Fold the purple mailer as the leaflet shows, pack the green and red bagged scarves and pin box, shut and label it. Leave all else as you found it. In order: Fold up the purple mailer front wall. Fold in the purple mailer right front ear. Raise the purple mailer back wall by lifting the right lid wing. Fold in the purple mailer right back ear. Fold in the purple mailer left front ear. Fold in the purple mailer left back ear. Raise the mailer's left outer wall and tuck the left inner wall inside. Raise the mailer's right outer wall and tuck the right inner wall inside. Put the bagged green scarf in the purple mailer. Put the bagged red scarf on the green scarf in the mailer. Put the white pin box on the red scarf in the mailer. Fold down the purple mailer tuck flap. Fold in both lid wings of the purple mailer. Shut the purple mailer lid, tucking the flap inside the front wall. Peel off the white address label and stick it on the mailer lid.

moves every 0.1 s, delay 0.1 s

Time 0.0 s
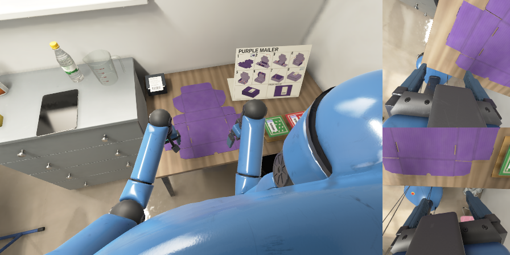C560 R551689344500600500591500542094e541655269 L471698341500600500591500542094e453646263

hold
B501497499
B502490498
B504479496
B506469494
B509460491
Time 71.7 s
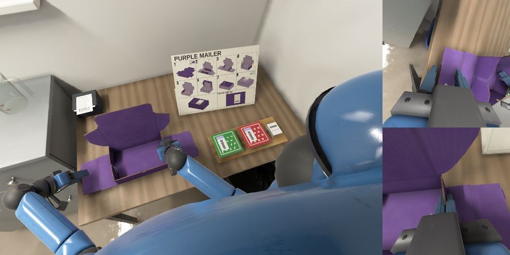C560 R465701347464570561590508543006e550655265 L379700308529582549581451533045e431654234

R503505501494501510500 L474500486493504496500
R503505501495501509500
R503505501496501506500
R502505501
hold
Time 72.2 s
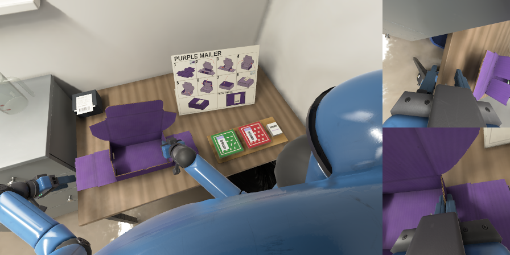C560 R466701348454568557588524542006e552654261 L370700302536584541580450533045e419651239

hold
hold
hold
L506501507500501500500
L513502513500502500500
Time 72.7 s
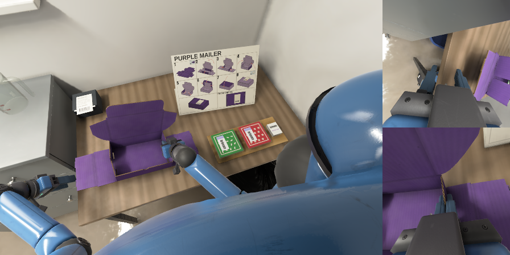C560 R467701348454568557588524542006e553654261 L370700303536584541580450533045e419651239

L515502515500502500500
R501505500499500499500 L514500514500502500500
R500505500500500495500 L514490511
R499505500502501492500 L513480507
R499504500502501490500 L514476505501499500500
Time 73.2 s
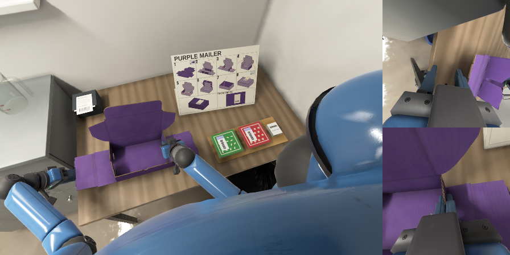C560 R466701347457569558589519542006e552654261 L378698310537584540581450531045e422651241

R498504499503501490500 L516477506503498501500
R498504499503501490500 L518479508505498502500
R499504500503500490500 L520482508505497501500
R499504500502500493500 L522486508506497501500
L524490509506497502500
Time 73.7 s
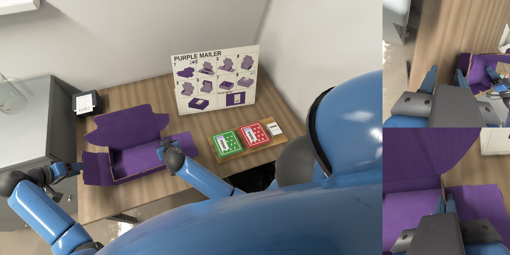C560 R465701347469571563591501542006e550655265 L388686313533582547581450531045e429653237

L525496510507496502500
L526501510507495502500
L526505510508495503500
L525506510509495503500
L521507508508495503500
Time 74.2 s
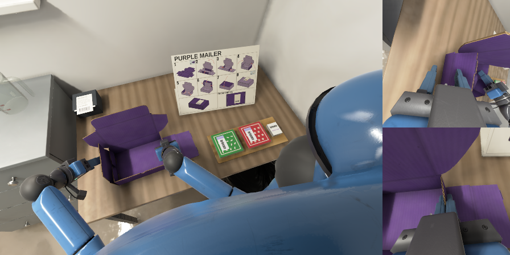C560 R465701347470571564590500543006e549655266 L402686318524576561581450531045e441655228

L515508506508495503500
L512510505508496503500
L511512504507496503500
L512509505504497504500
L515506506501498505500
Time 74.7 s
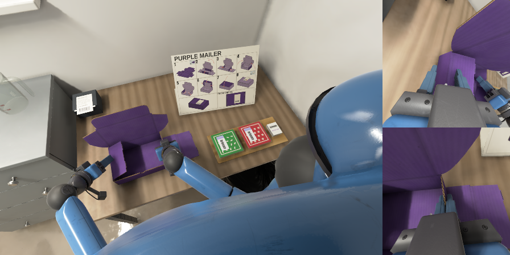C560 R465701347470571564590500543006e549655266 L409689321513566574581450531045e451654217

L515504506500499507500
L512504505499500508500
L507504503496500511500
R501504501 L504504502494500515500
L504504502493500516500
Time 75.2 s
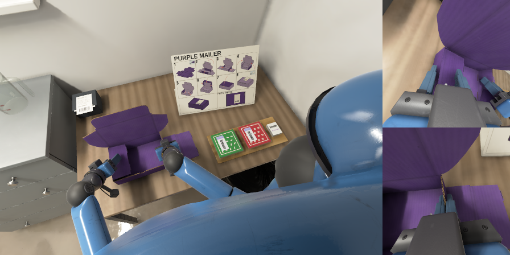C560 R465701347470571564590500543006e549655266 L415690324501569572587465533046e452654211

L503504502494500514500
L502503502496501509500
hold
hold
L501501501500500499500
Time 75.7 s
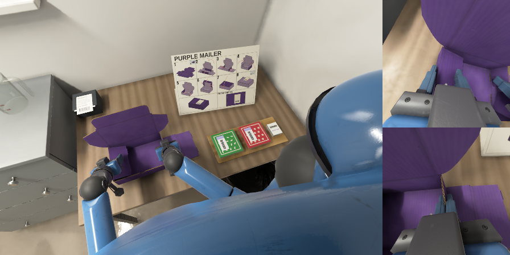C560 R465701347470571564590500543006e549655266 L416691324488573567592483535046e449654209

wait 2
L501503501499500502500
L500506502498500505500
L500508502497501505500
L500509502497501505500
L500510501497501505500
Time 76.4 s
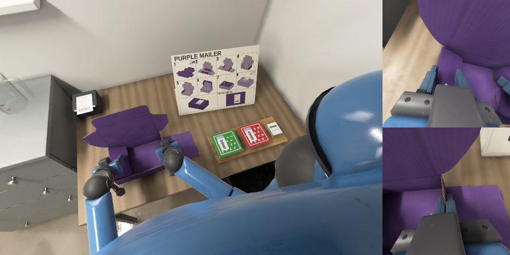C560 R465701347470571564590500543006e549655266 L416692324484573566593489535046e449653209

L500510501497501505500
L500510501497500503500
L500509502498500502500
L500510501
L499510501
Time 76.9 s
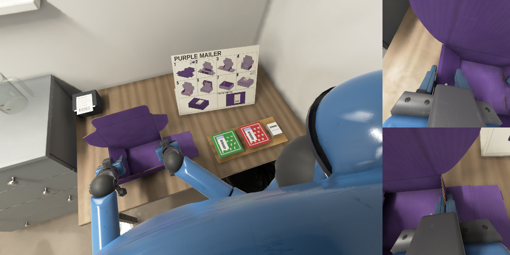C560 R465701347470571564590500543006e549655266 L416695324478574564594498534047e448654209

L499511501499500500500
L499509501499500501500
L499509501
hold
L499505500499499500500
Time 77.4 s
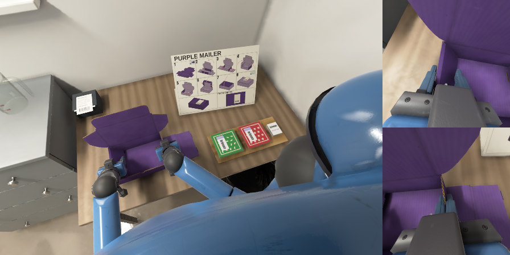C560 R465701347470571564590500543006e549655266 L416699324478574564594499534046e448654209

hold
hold
L495501499497500505490
L490501497495500509490
L488499497495500511464
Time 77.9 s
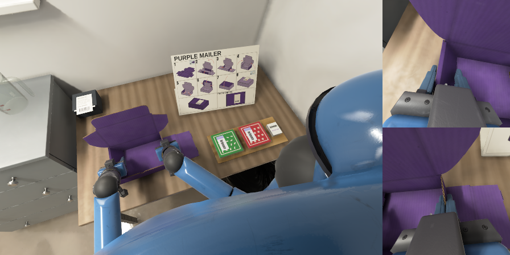C560 R465701347470571564590500543006e549655266 L415699324475574563594502534046e447654209

L488499497496500510500
L492499498498499506500
L496501498499499502500
L499504499500499498500
L501503501501499494500
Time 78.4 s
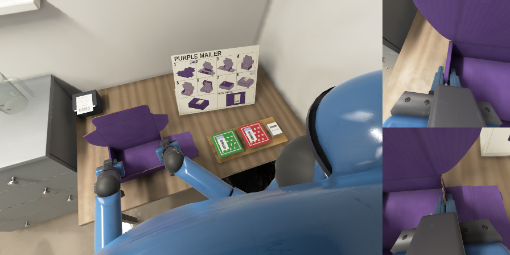C560 R465701347470571564590500543006e549655266 L411698323468573560593514533016e447654210

L502502502502499492500
L502501502503499492495
L501504502502499495500
L501506502
L501509501
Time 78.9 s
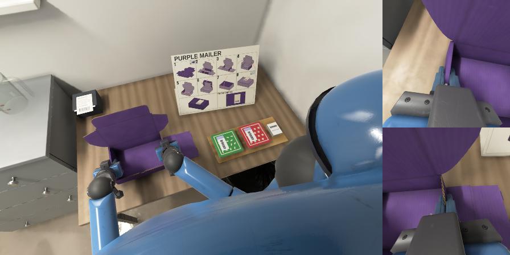C560 R465701347470571564590500543006e549655266 L412699323477574563594500534013e449654210

L500512501
L501514501
L501516501
hold
hold
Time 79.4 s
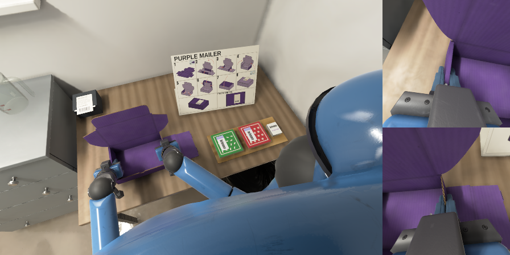C560 R465701348470571564590500543006e549655267 L411700323477573564594500533014e448654210

L501508501
L501503500
L501502501
L501502501
hold
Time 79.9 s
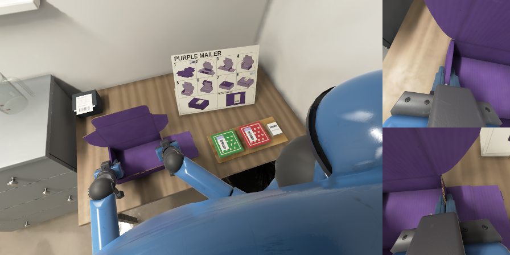C560 R465701347470571564590500543006e550655266 L412700323477573564594500534013e449654209

hold
R500500501500500500500
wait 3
R500500500
hold
hold
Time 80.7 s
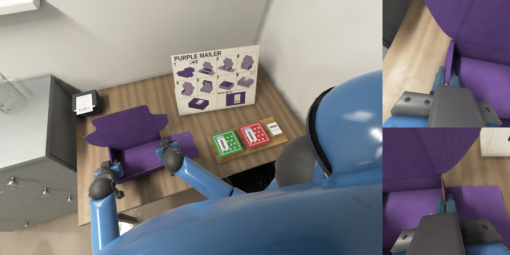C560 R465701347470571564590500543006e549655266 L412700323477574564594500534013e449654209

hold
R500500500500500500540
hold
hold
hold
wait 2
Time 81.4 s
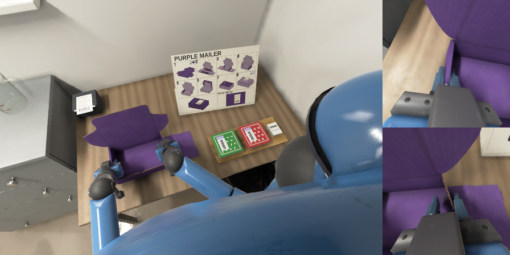C560 R465701347470571564590500543043e550655266 L412701323477574564594500534013e449654209

R496499499498501499500
R483495492493506497500
R470491487489509496500
R464493490491506497500
R466497497494502497500
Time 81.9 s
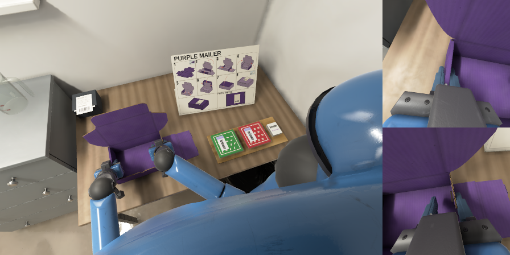C560 R458699344477578559593500536047e542655271 L412701323477574563594500535013e448654209

R469499508495501498500
R479496512496500499500
R504485501499500500500
R528474489
R538469494499498502500
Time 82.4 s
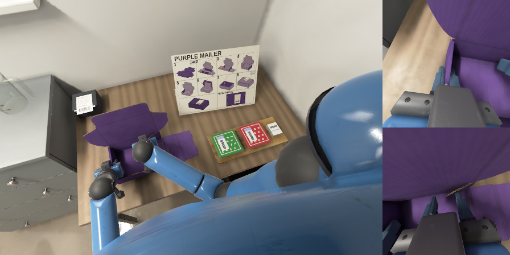C560 R448695345481582553594500534046e530654277 L412701323477574563594500535013e449654209

R541471507495497504500
R544481517491497506500
R546490522489496508500
R547493523489496508500 L499502500499498500500
R547496523489496508500 L499501500499495500500
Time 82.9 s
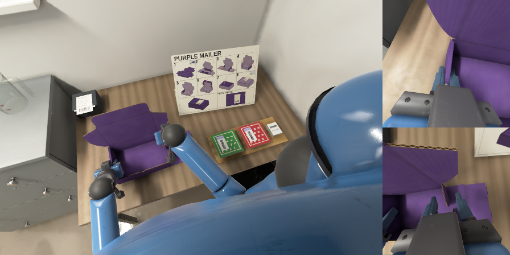C560 R471683349470586542592513538046e542655270 L412701323477574563594500535013e449654209

R546505522487496508500 L499501500500494499500
R545514521486496507500 L499501501500495499500
R543521521486496507500 L498501500501497496500
R540528519486496507500 L498501500503499492500
R532535515487497507500 L498501499504500490500
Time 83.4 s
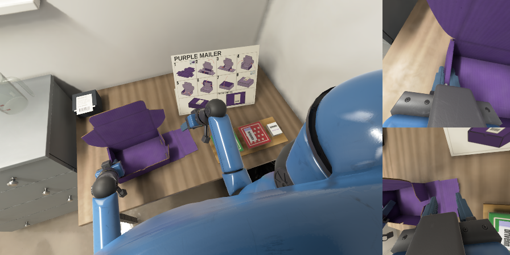C560 R496687361454587517584536539046e540655276 L412701323474574562591497541013e448654209

R523536510490498507500 L498501499504499490500
R512522505495499504500 L497501499504499491500
L497501499503500492500
L498501499502500495500
hold
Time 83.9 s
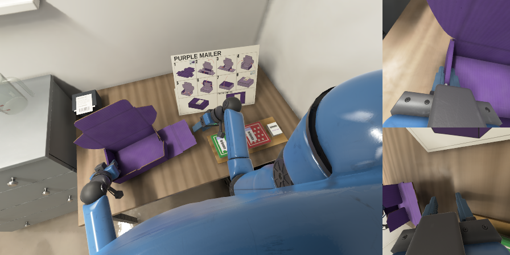C560 R506700366445584502578550536046e541654284 L410701322486572568589479541013e450653209

hold
hold
hold
hold
hold
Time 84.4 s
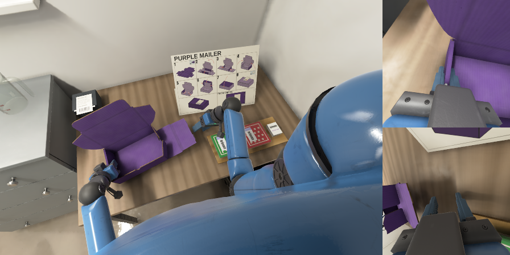C560 R506700366446584503579550536046e541654284 L410701322487572568589478541013e451653209

R501500499
hold
hold
R498500500
R492500497
R485501494
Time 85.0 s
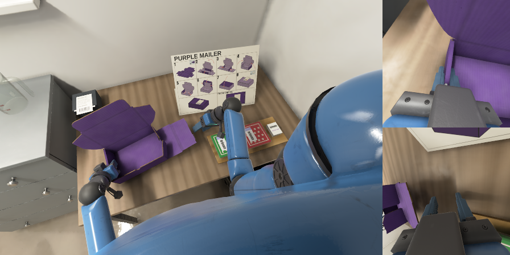C560 R506700365446584503579550536046e541654284 L410701322487572568589478541013e451653209

R482501493
R482499493 L500501500499500500500
R485490493 L501501501498500503500
R487480494 L501501501496500507500
R486476494501500501500 L502501501496500508500
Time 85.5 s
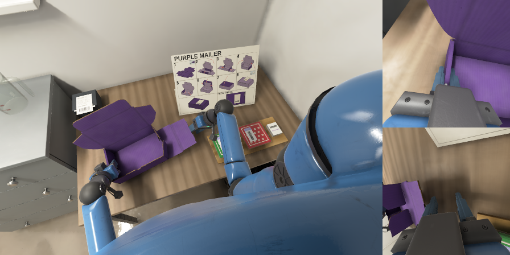C560 R498699362446584503579550536046e540655281 L410701322485573567589480541013e451653209

R484477493502501502500 L502501501496500509500
R482479492504502502500 L502502501495500509500
R480481491505503502500 L502501501495500509500
R478485490505504503500
R477490489506504504500
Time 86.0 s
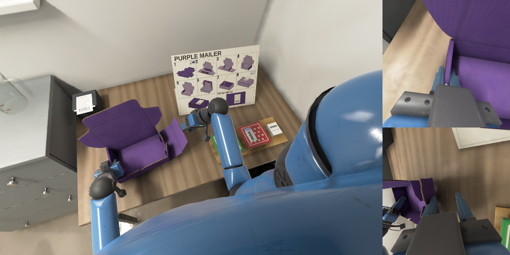C560 R489687358444583509579549536046e540655277 L412701322475574562591496541014e448654209

R475496489506504504500
R474500488507504504500
R474504488508504504500 L500501501499500503500
R476506489508505504500
R481507491508505504500 L500501500500500500500
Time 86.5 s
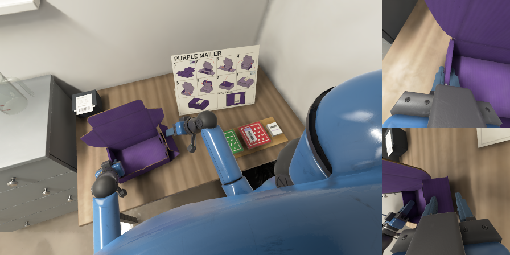C560 R475685352441577524579550536046e543655267 L412701323472574561591500542013e448654209

R485507493508505504500
R488509495507504504500
R490510495507504503500
R489507495506503501500
R487503494505502499500
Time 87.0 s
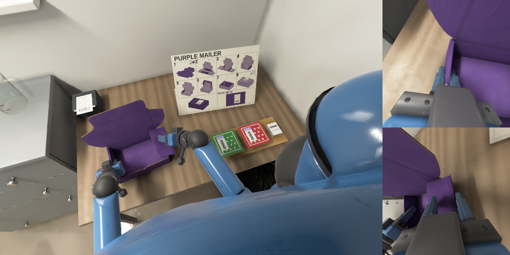C560 R467689348439568541579550536046e549654259 L412701323472574561591500542013e448654209

R487501494505501496500
R488501495505501493500
R492502497506501490500
R495503498506500487500
R497503499506500485500
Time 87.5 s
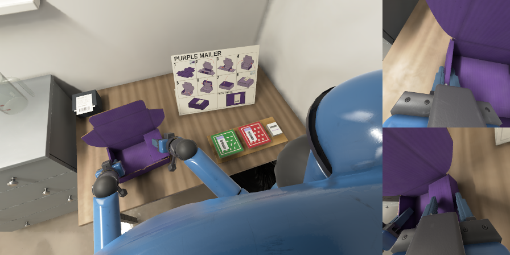C560 R461690345447568550584538539047e551654262 L412701323472574561591500542013e448654209

R497502499506500485500
R498502500504500491500
R499501500
hold
hold
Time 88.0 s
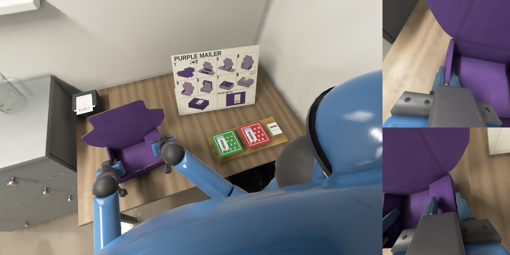C560 R460691345460573556590517541047e548655266 L412701323472574561591500542013e448654209

R500502500501500498500
R499504501502500496500
R499506501502499495500
R499506501502499494500
R499507501502499494500
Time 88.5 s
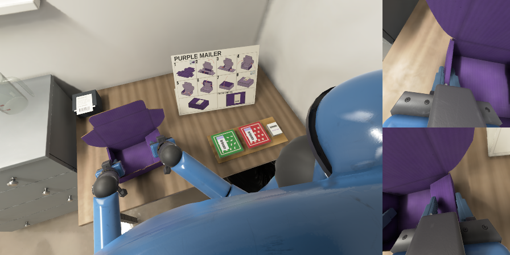C560 R460693345464573558590511542047e547655267 L412701323472574561591500542013e448654210

R499507501502500494500
R499507501502500495500
R499508501
R500508501500500499497
R500508501500500499500
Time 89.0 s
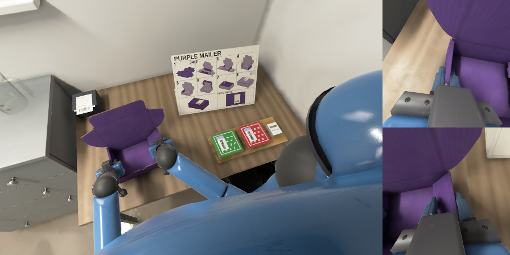C560 R460695345470574560591502542047e545655269 L411701323472574561591500542013e448654210

R500508501501500499496
R500508500500499499490
R499508500500500499503
R498508500500500499500
hold
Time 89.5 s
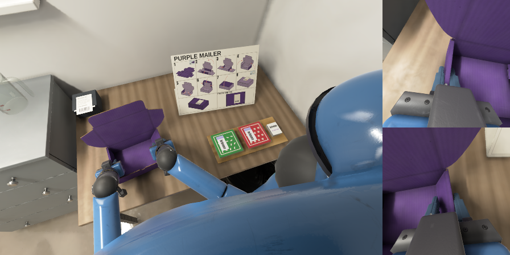C560 R460698346472574561591500543038e545655269 L411701323471574561591500542013e447654210

hold
hold
hold
hold
hold
R504499502502500496463
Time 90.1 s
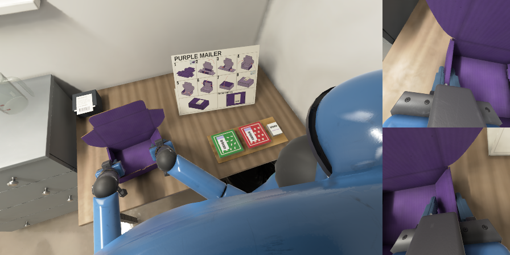C560 R460700346471574561590500543047e545655269 L412701323472574561591500542013e448654209

R509498504504500491500
R511498506505500489500
R510499506505500490500
R508500504503501493500
hold
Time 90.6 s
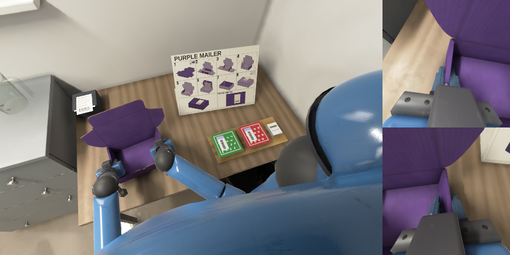C560 R463698347478573565589488544025e544655269 L412701323472574561591499542013e448654210

R501503501500501499500
R499502501498501504500
R498502500496501507500
R498501499496500507500
R498503499498500505500
